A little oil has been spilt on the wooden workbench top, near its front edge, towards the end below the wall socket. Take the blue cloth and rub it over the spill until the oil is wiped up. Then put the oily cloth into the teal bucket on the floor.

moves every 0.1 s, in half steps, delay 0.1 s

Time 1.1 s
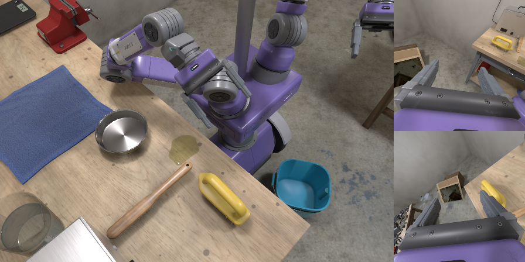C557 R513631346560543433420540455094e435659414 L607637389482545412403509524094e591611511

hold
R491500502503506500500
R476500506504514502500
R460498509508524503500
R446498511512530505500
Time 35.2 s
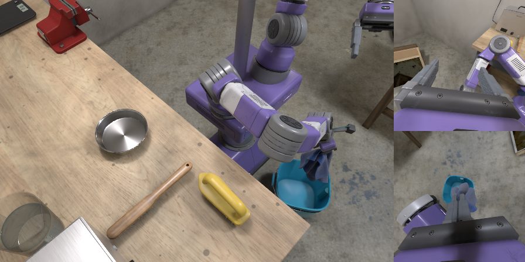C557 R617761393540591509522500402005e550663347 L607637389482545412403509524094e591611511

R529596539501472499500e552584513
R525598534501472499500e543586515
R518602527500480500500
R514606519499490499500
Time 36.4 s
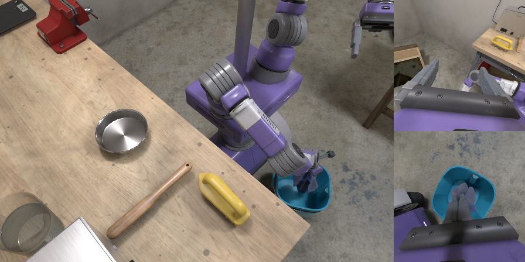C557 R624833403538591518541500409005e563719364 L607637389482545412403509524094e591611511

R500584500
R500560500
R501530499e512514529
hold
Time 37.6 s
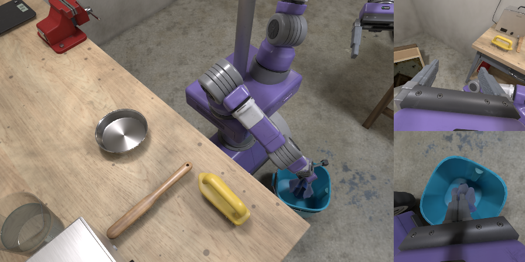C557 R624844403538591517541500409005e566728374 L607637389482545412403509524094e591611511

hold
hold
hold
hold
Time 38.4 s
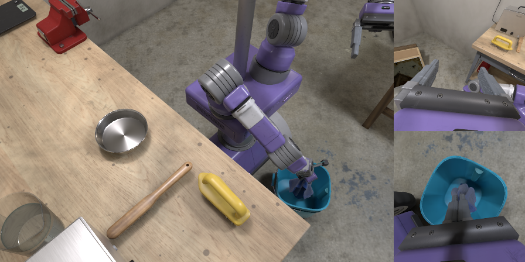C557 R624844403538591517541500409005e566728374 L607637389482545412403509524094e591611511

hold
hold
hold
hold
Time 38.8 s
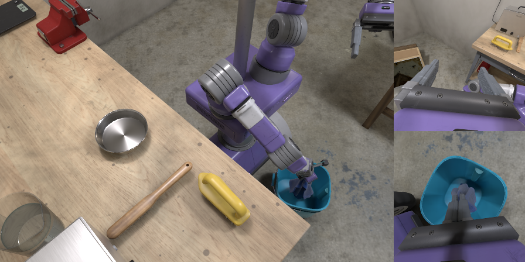C557 R624844403538591517541500409005e566728374 L607637389482545412403509524094e591611511

R500500500500500500540
R500500500500500500540
R500500500500498500540
R500500500500498500540
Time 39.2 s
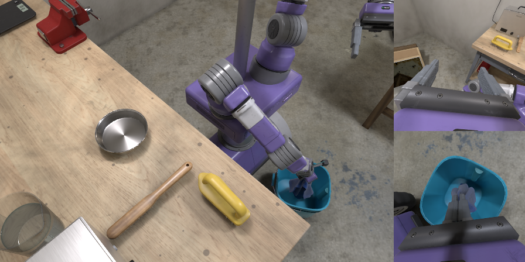C557 R624844403538591517541500409005e566728374 L607637389482545412403509524094e591611511

R500498500500500500540
R500500500500500500540
R500500500500500500540
R500500500500500500530
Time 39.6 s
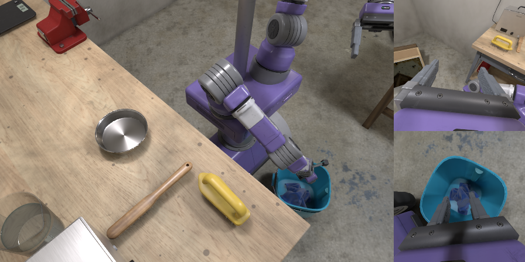C557 R624844403538591517541500409045e566728374 L607637389482545412403509524094e591611511

hold
hold
hold
hold
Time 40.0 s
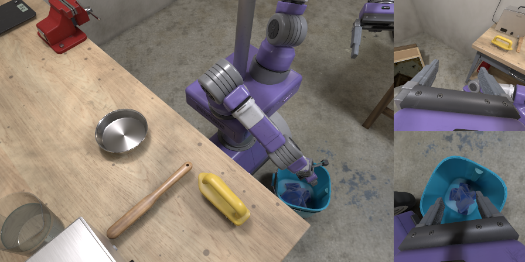C557 R624844403538591517541500409075e566728374 L607637389482545412403509524094e591611511

R496486498500500500503
R492460497
R486432494500500500506
R483408493
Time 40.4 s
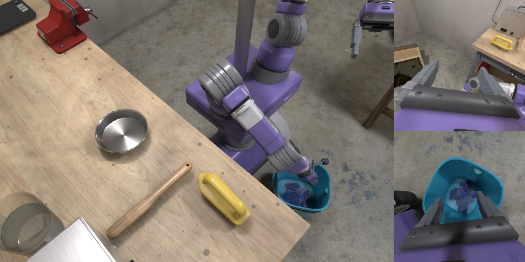C557 R623836402538591517541500409084e563722366 L607637389482545412403509524094e591611511

R482396492500500500507
R481394490e479422441
R482406492e483430454
R485428495e488442468
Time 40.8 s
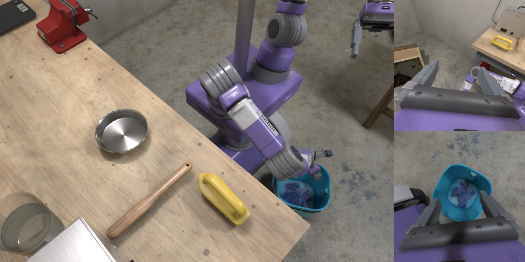C557 R619814400539591517541499409091e559707354 L607637389482545412403509524094e591611511

R490456498e497462484
R496482498e500480494
Re499498499
R500500500
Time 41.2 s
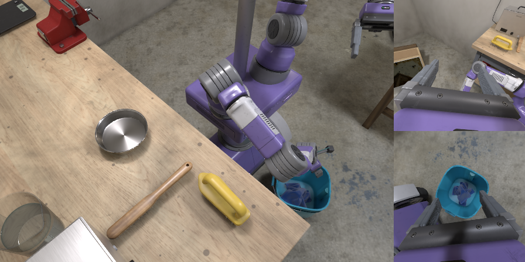C557 R617808400539591517541500409091e558702352 L607637389482545412403509524094e591611511

hold
hold
hold
hold
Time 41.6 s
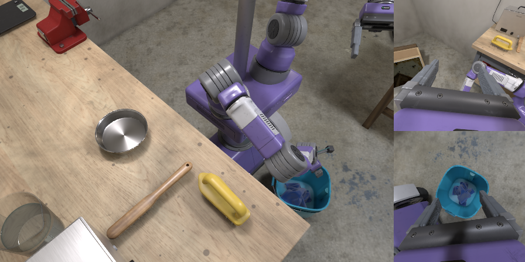C557 R617808400538591517541500409091e558702351 L607637389482545412403509524094e591611511

hold
hold
hold
hold
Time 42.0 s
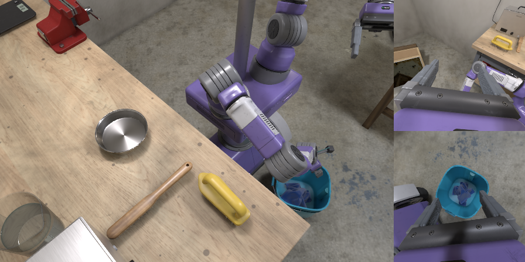C557 R617808400538591517541500409091e558702351 L607637389482545412403509524094e591611511

hold
hold
hold
hold
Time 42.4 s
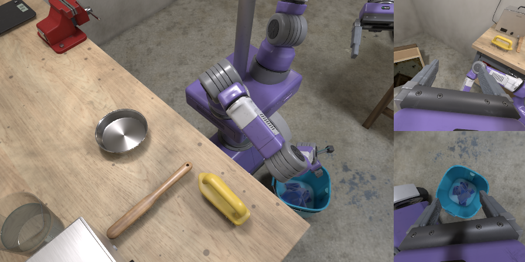C557 R617808400538591517541500409091e558702351 L607637389482545412403509524094e591611511

hold
hold
hold
hold
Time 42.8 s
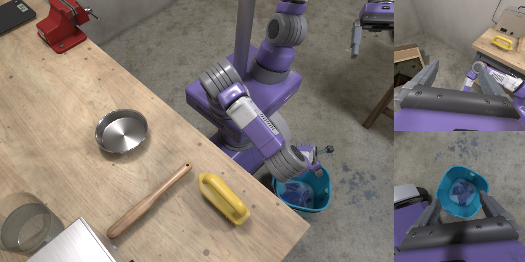C557 R617808400538591517541500409091e558702351 L607637389482545412403509524094e591611511

done
